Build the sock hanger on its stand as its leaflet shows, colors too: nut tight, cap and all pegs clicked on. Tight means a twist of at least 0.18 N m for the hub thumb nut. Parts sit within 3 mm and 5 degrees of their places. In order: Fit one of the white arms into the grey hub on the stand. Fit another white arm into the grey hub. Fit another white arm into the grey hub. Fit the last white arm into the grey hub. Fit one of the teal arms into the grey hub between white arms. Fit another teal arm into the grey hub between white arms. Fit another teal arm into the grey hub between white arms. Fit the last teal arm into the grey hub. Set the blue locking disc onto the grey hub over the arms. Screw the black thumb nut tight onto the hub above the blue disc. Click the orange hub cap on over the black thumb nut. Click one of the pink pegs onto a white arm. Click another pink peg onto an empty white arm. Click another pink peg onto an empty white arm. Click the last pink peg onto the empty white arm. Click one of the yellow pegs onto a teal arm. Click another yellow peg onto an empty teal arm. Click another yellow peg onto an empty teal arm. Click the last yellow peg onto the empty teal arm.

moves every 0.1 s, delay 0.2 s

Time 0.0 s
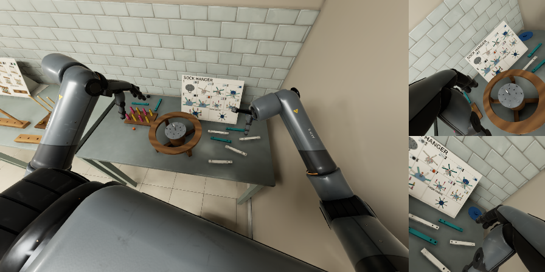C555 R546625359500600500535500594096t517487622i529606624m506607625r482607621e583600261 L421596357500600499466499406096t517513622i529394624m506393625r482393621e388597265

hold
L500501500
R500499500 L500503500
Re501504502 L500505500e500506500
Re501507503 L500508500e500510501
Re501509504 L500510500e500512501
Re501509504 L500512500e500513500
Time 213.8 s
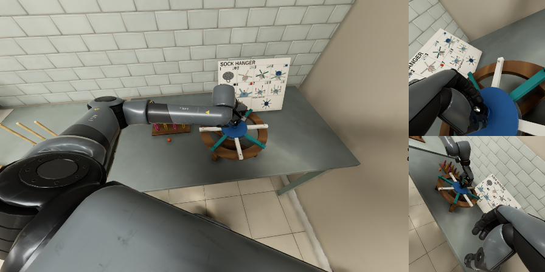C555 R624574283500600500448500586038t517520624i526574624m506574624r487540567e601514186 L530623360500600500432500427020t517475623i525438625m506438624r487459563e424575326

L499504499t502474492i499515495m500513494r500500497
L498508499500504500500t502470490i499516494m500514493
L498510500500514500500t503467488i499518493m500515492r500499498
R500500501 L497511500499525501500r500499498
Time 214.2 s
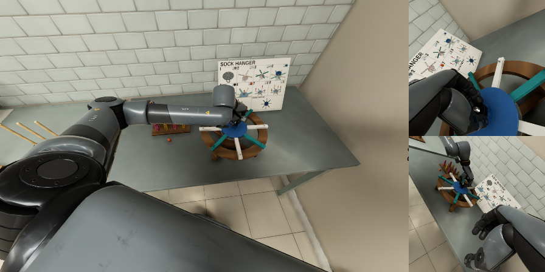C555 R624574283500600500448500586038t517520624i526574624m506574624r487540567e601514187 L531623360501600501431501428020t517475623i525439625m506439624r487459559e424575326

L497512500499536501500m500514493
L498513500499540501500t500467488m500514494r500499499
L498511499499536501500t501468488i498521492m500511496
L498509497499528501500m500507498
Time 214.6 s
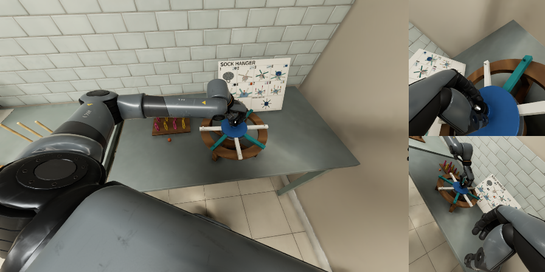C555 R624574283500600500448500586038t517520624i526574624m506574624r487540567e601514187 L530624361501600501408501461018t519475623i525437625m506443622r487458557e421570327

L499509497499515501500
Lt496468488i498523491
L498509497
hold
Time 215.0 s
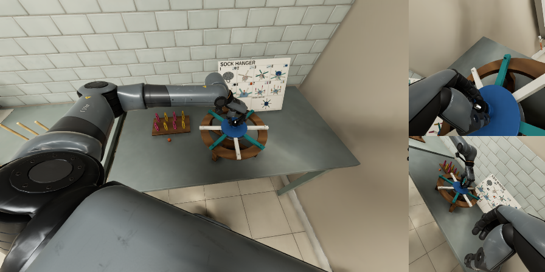C555 R624574283500600500448500586038t517520624i526574624m506574624r487540567e601514187 L530624361501600501400501492017t522475623i525436625m506445622r486458557e423565329

L498507497t497478494i499516495m500504499
L499500495t499495499i500504499m500501500
L500496495t500501500i500499500m500499500
L500496495499502500500t500501500i500499500
L500496494t500501500i500499500m500498500
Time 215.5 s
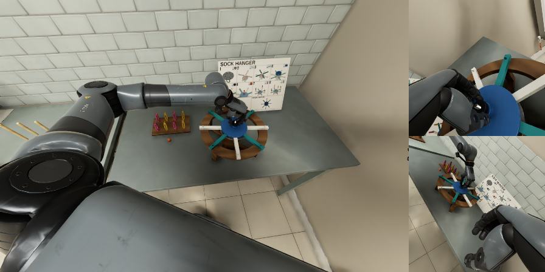C555 R624574283500600500448500586038t517520624i526574624m506574624r487540567e600514186 L530624361500600501400500492019t522475624i525435626m506444622r486458557e423565329

Lt500502499i500499499m500498499
R500500497 L502498494t499506500i501493499m500490500r500501502
Lt497505500i501492498m500486500r500501505
Lt496501500i501495499m500486501r500502506
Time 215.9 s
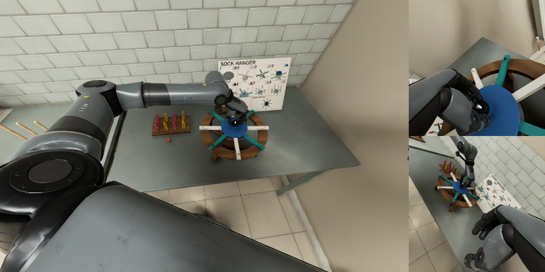C555 R624574283500600500448500586038t517520624i526574624m506574624r487540567e601514186 L530623360500600500400500493024t522477623i525432626m506440623r486458557e423564328

Li500499500m500494501r500501506
L499501501m500500501r500501505
L499501502t499499500i500501500
Li500501500r500500502
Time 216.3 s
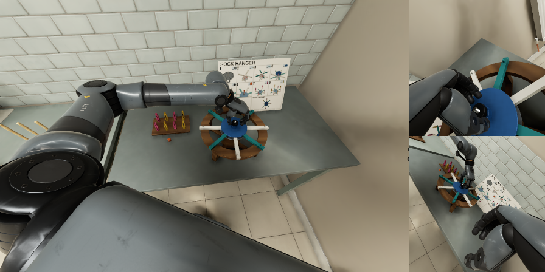C555 R624574283500600500448500586038t517520624i526574624m506574624r487540567e601514187 L531623359500600500400500494038t518480623i526426624m506425624r487460563e423564329

R500499500
hold
hold
hold
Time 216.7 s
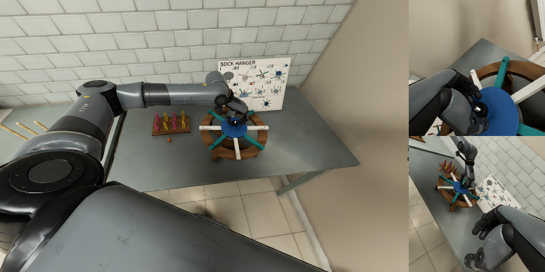C555 R624574283500600500448500586038t517520624i526574624m506574624r487540567e601514186 L530623360500600500400500494036t517480623i526427625m506427624r487460566e423564329

hold
L500500500
L500500500500497500500
L499500500500482500500
L498500500500466501500
L498500499500455500500e497529490
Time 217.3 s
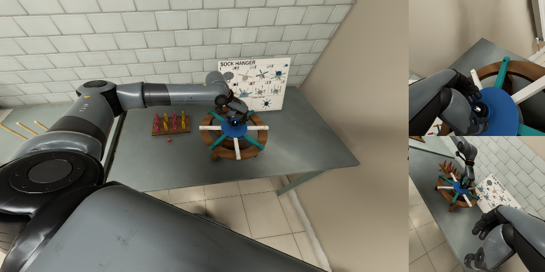C555 R624574283500600500448500586038t517520624i526574624m506574624r487540567e601514186 L530623360500600500400500492036t517480623i526427625m506427624r487460567e423564329

L500500499500448500500
L501500500500444500500
L502499502501443500500
L502500502501448500500
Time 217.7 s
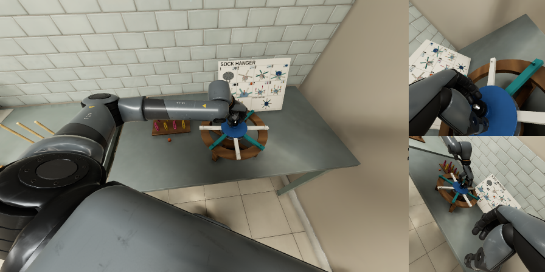C555 R624574283500600500448500586038t517520624i526574624m506574624r487540567e601514187 L530623359499600499424499435036t517480623i526427625m506427624r487460567e423574326

L501500503501456501500e536508503
L500499502501473501500
R499500500 L499499501501490501500
hold
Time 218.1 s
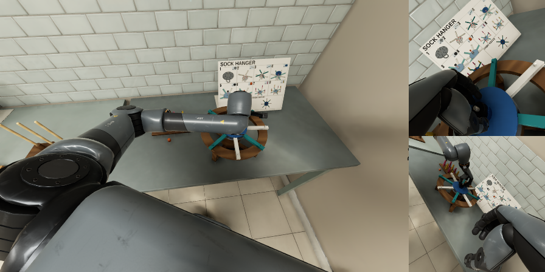C555 R624574283500600500448500586038t517520624i526574624m506574624r487540567e600514186 L530623360501600499491499400036t517480623i526427625m506427624r487460567e436582325

hold
hold
L500499499t500498500i500502500m500502500
Lt500496500i500505500m500504500
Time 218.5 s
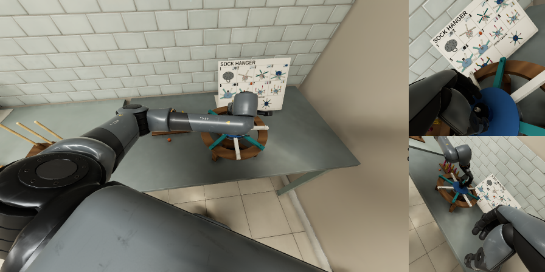C555 R624574283500600500448500586038t517520624i526574624m506574624r487540567e601514186 L530623361500600500500500400036t517480623i526427625m506427624r487460567e439582326

Lm500504500
Lt500501500i500505500m500504500
Li500505500m500504500
Li500505500m500504500
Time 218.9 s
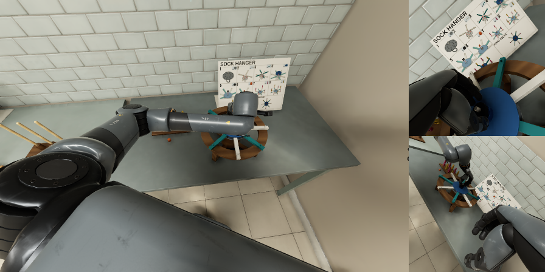C555 R624574283500600500448500586038t517520624i526574624m506574624r487540567e601514186 L530622360500600500500500400030t517478623i526431625m506431624r487460567e439582326

Li500505500m500504500
Li500505500m500504500
Li500505500m500504500
Li500499500m500505500
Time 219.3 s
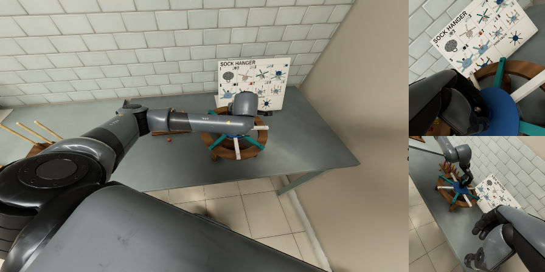C555 R624574283500600500448500586038t517520624i526574624m506574624r487540567e601514186 L530622360500600500499500400026t517479623i525437625m506436624r487460567e439582326

Lt500499500i500502499m500499500
Lt501486498i499508498m500505498r500500499
Lt502476494i499513496m500509495r500500497
Lt501479495m500509496
Lt501478493i499513495m500510495r500500497
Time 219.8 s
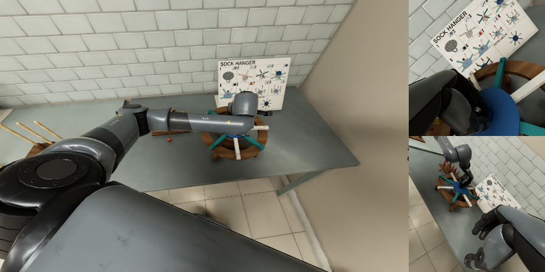C555 R624574283500600500448500586038t517520624i526574624m506574624r487540567e601514186 L530622360500600500499500400023t517478623i525438625m506438624r487460566e439582326

Lt501477493i499514495r500500497
Lt502474492i499515494m500512494r500500497
Lt502471491i499517494m500513494r500500497
Lt503469489i499518493m500514493r500500497
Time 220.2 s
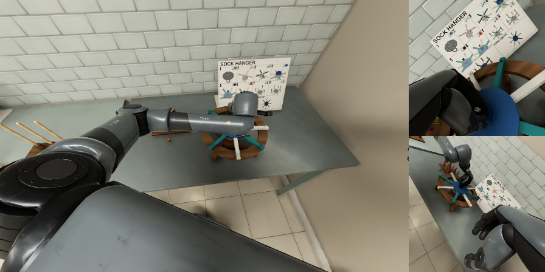C555 R624574283500600500448500586038t517520624i526574624m506574624r487540567e601514186 L530622360500600500500500400020t517476623i525439625m506439624r487460562e439582325

L500500500
L500504499r500499498
L500508499500502500500t502469489
L499510499499512500500
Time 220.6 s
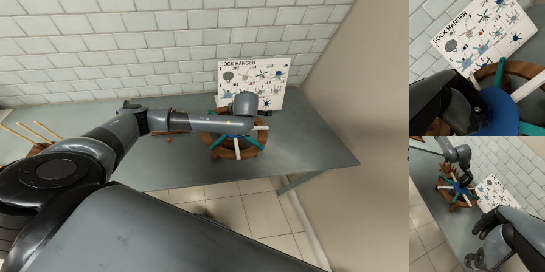C555 R624574283500600500448500586038t517520624i526574624m506574624r487540567e601514186 L530622360500600500500500400019t517476623i525439625m506439624r487460558e439582326

L498511499499523500500r500499499
L498512499499534501500e469489500
L499512499499541501500e468483501
R501500501 L500511499499538500500t500469489m500512495r500499499
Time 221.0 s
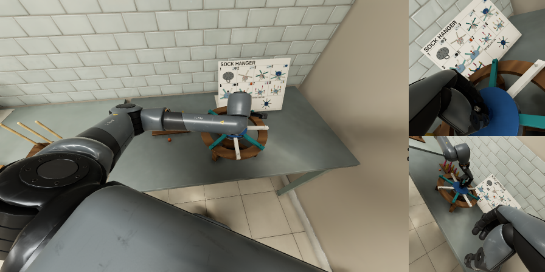C554 R624574283500600500448500586038t517520624i526574624m506574624r487540567e601514187 L530623361501600501476501403019t520475623i525438625m506440623r487458557e435581326

L500508497499530500500t502469488m500508497
L500508497500518500500m500506498
hold
Lt499470489i498522491
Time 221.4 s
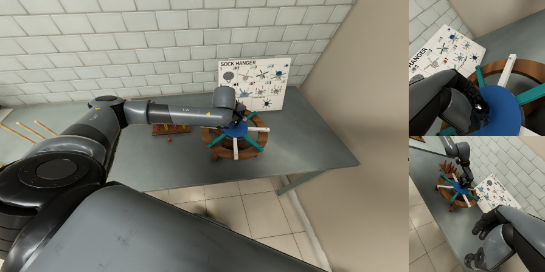C555 R625574283500600500448500586038t517520624i526574624m506574624r487540567e601513186 L530624361501600501434501425017t522475623i525436625m506445621r486457556e424575326

hold
L501508497498499501500
L502507497498490501500
L503505497499481501500
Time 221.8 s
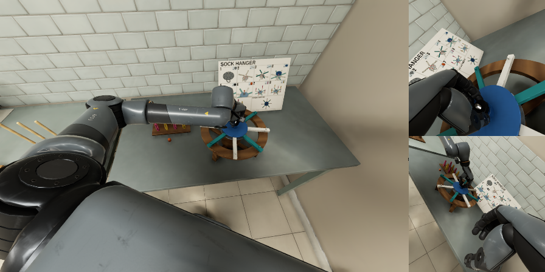C555 R625574283500600500448500586038t517520624i526574624m506574624r487540567e601514187 L530624361501600502433502426017t522474623i525436625m506445621r486457556e423574326

R501501501 L503503497499481501500
L503501497499486501500t500477494i499516495m500505499
L503500498499493500500t502492498i500505499m500503499
L502501498t503500500i500499500m500501499
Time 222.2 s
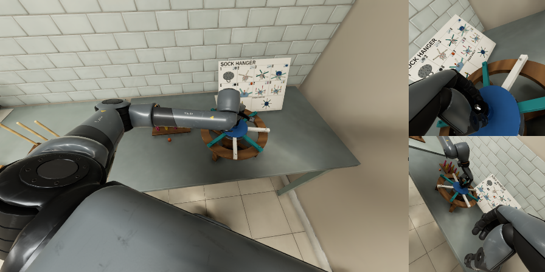C555 R624574283500600500448500586038t517520624i526574624m506574624r487540567e601514186 L530624361500600501452501412018t517475623i525437625m506443622r486457556e427577326

Lt504500499i500498500m500500499
L502501497500500500500t503501500i500497500m500499500
Lt502501500i500497500m500499500
L501500498t500504500i501493500m500493501r500501502
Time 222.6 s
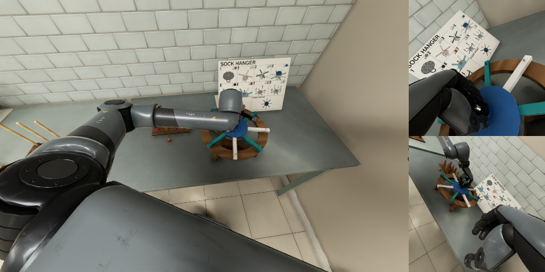C555 R624574283500600500448500586038t517520624i526574624m506574624r487540567e601514186 L530624361500600500456501410022t519477623i525435625m506442622r486457556e429578326

R500500500 L501500498t499506500i501491500m500486502r500501505
Lt498504501i501494500m500484502r500501506
L500500500t498500500m500491501r500501505
L500498501t498495501i500505500m500503501r500501506
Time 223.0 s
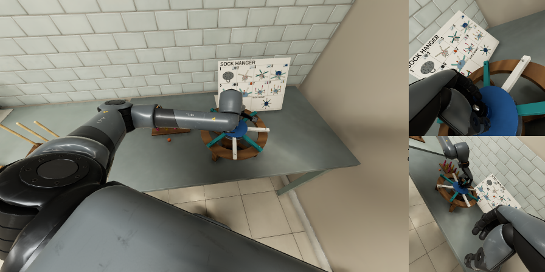C555 R624574283500600500448500586038t517520624i526574624m506574624r487540567e600514186 L530624360500600500456500410036t519482623i526427625m506431623r487458559e428578326

L500489500t499493500m500504501
L496479500500501500500t499494500m500505500e496488504
L480475500500508500500t500496499i500503499m500501499
L461477500500516501500t500493499i500504499m500504499r500500499
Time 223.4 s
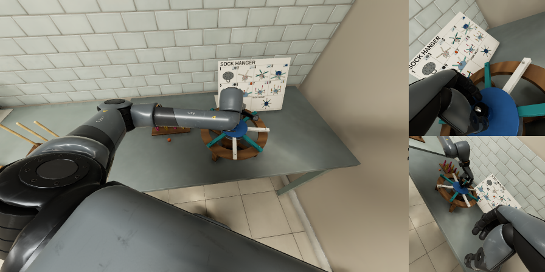C555 R624574283500600500448500586038t517520624i526574624m506574624r487540567e601514186 L530620360501600500456501410031t517477624i526431625m506429625r487459566e428577326

L444485500500522500500t500499500i500499500m500501500r500501500
L435493500499526500500t500501500i500498500r500500501
L432501499499528500500r500500501e438455464
L433506499499528500500
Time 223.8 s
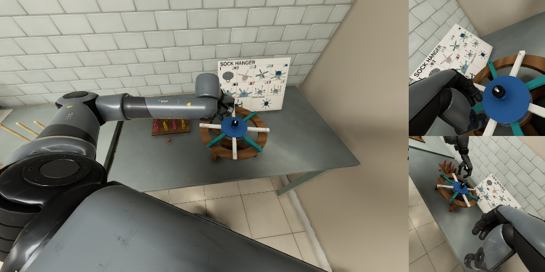C555 R624574283499600500448500586038t517520624i526574624m506574624r487540567e600514186 L512612360500600501434500425024t517473623i525432624m506432624r487460566e411568322

L436510500499526500500
L440513500500525500500
R501500500 L441519501500524500500
R500500500 L440524502499524500500
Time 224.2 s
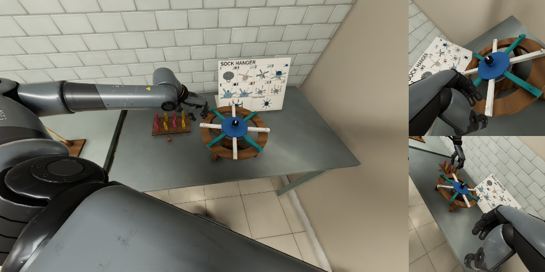C555 R624573283500600500448500586038t517520624i526574624m506574624r487540567e601514187 L484615360500600500410500457027t517475623i526431624m506431624r487460567e388549307

L443531502499523500500
L447538501500522500500
R500500501 L455545500500518500500
L466550500499513500500
